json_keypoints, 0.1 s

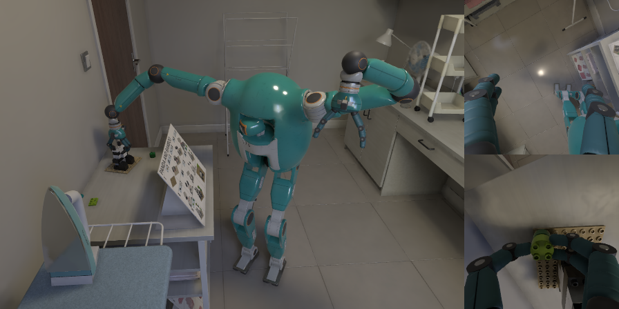R 275 -730 782, 0 0 -100, -25 97 0, 23, tips 0 -21 128, 12 18 130, -12 19 130. L 359 379 1152, 22 0 -98, 0 -100 0, 126, tips 0 75 145, 12 -74 147, -12 -74 147. Base. Camera 1335 498 1618, -77 -40 -49, -46 89 -1
{"right": {"points": [275.3, -730.4, 902.0, 280.6, -750.9, 782.0, 270.1, -709.5, 782.1], "thumb": [0.0, -21.3, 128.5], "index": [11.5, 18.4, 130.3], "middle": [-11.5, 18.6, 129.8]}, "left": {"points": [332.3, 378.9, 1268.9, 359.0, 306.0, 1151.9, 358.9, 452.1, 1152.0], "thumb": [0.0, 75.1, 145.4], "index": [11.5, -74.1, 146.5], "middle": [-11.5, -74.1, 146.5]}, "base": [0.0, 0.0, 0.000]}

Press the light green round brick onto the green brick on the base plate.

{"right": {"points": [275.3, -730.3, 895.0, 278.7, -743.7, 775.0, 271.9, -716.8, 775.0], "thumb": [0.0, -9.4, 123.3], "index": [11.5, 7.9, 125.9], "middle": [-11.5, 9.0, 125.8]}, "base": [0.1, 0.0, 0.000]}
